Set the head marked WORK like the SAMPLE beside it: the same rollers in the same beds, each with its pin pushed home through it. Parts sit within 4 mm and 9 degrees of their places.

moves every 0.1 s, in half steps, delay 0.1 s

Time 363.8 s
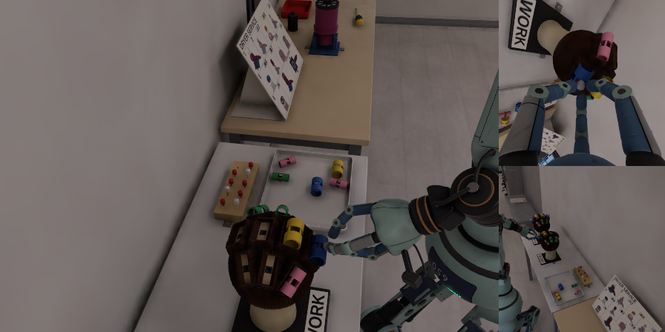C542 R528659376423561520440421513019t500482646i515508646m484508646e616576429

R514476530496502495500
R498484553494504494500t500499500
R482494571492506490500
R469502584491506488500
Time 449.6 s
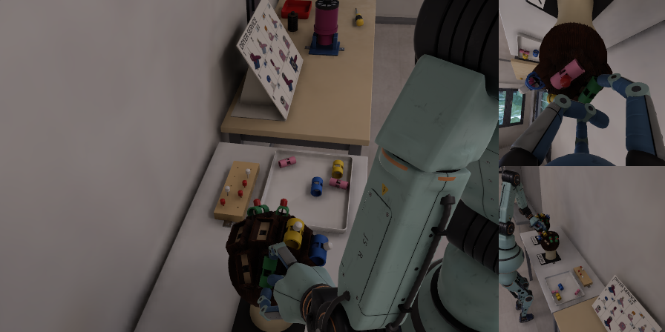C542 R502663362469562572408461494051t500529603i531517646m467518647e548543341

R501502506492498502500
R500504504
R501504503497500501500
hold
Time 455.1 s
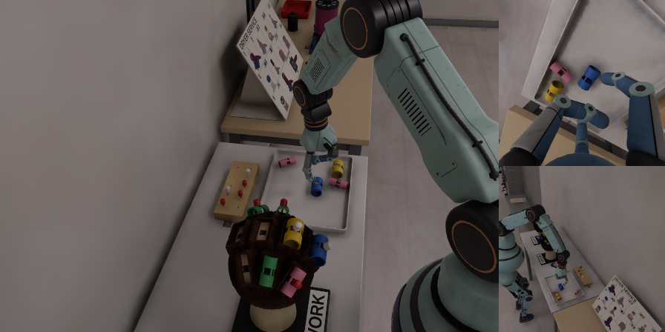C542 R535709479513599497403514518058t500529602i536520646m464521647e546580426

hold
hold
hold
R502512501
R502524501
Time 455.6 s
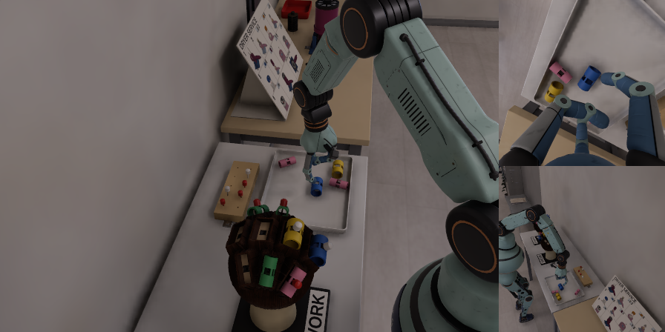C542 R535709479513599498403514518058t500529602i536520646m464521647e546580427

R502532501
R503534499
R503532499
R503526499
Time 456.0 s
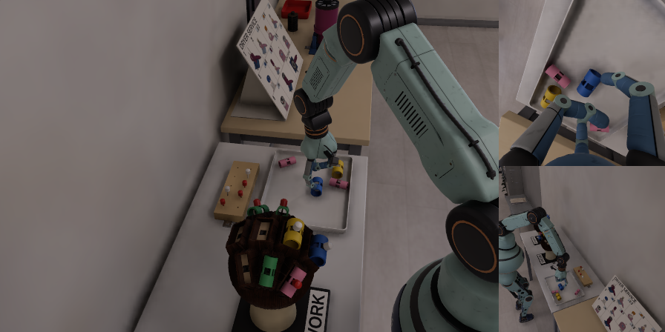C542 R536717479513599497403514518058t500529602i536520646m464521647e545585429

R503518499
R503512499
hold
hold
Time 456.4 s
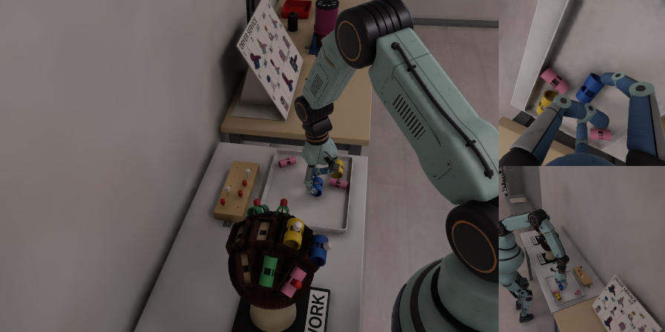C542 R536719479513599497403514518058t500529602i536520646m464521647e545587430

hold
Ri497499500m504498500
hold
Ri497498500m504498500
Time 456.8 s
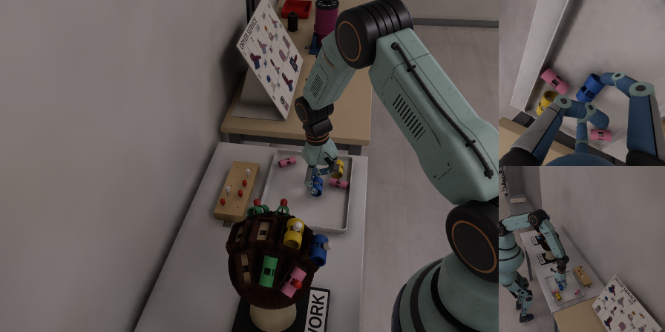C542 R536719479513599498403514518055t500529602i534520646m467519647e545587430

Ri497498500
Rt500500501
Rm501499500
Ri497499501m502498500
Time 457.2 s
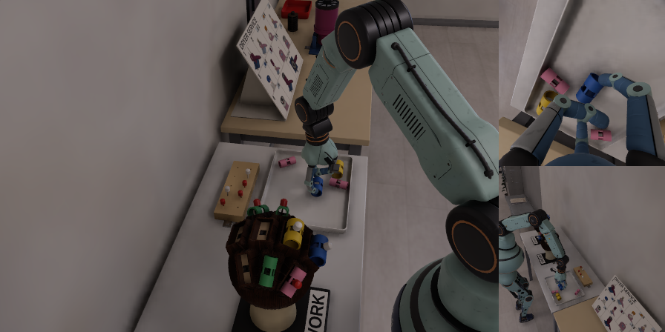C542 R536719479513599498403514518052t500529602i532518646m468519647e545587430

Ri497500501m503498500
Rt500499499i496500500m504498499
Rm505499499
Ri496500499
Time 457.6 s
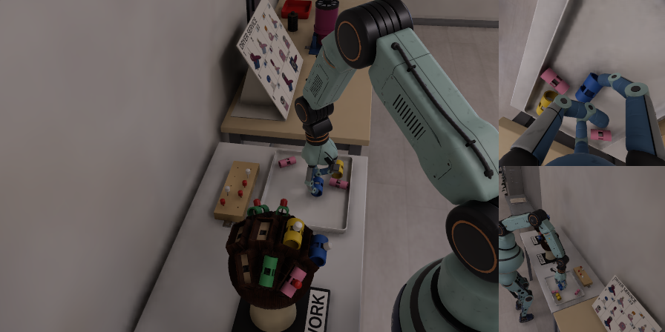C542 R536719479513599498403514518050t500528602i532518647m469517647e545587430

Rm505501499
R500498500
R500488500
R498476499
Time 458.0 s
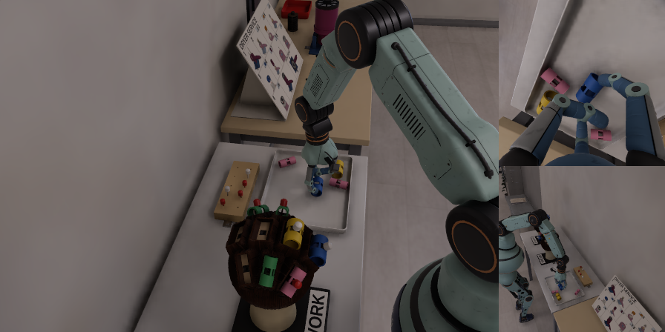C542 R536718479513599498403514518051t500528602i532518647m469518647e545586430

R491464492498500499500
R478456482498498496500
R461452469495496492500
R445448456494496491500
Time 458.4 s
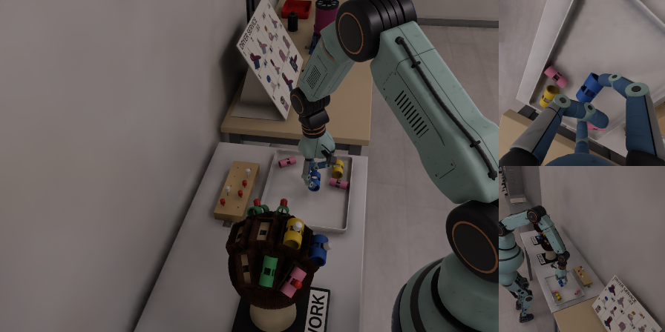C542 R530708473517598496403517516051t500528602i532518647m469518647e543580425

R436442451494496491500
R432438446495494492500
R432436446498494492500
R434436447498496492500
